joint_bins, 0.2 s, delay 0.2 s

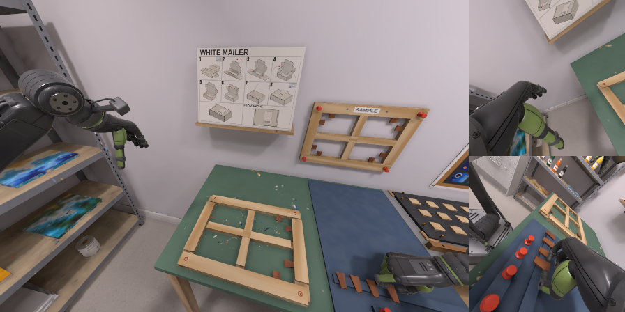R joints 97 95 -124 94 136 -62 -102, 304 -431 26, 3 11 -99, 21 97 11, 9, tips 18 30 107, 18 63 108, 6 44 64, -9 41 58, -21 41 52. L joints 94 64 -61 102 76 -91 34, 502 329 337, 1 0 -100, -100 0 -1, 96, tips 15 12 123, 21 -106 124, 4 -106 125, -13 -107 122, -28 -104 102. Torso joints 399. Base. Camera 111 3 589, 84 4 -54, 5 -100 0

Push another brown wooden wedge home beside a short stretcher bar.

124 131 136 156 112 152 168 0 128 128 128 128 128 128 128 128 128 128 129 128 128 129 127 128 128 128 128 128 128 128 255 128 128 128 128 128 128 128 128 128 128 128 128 128 128 128 128 128 128 128
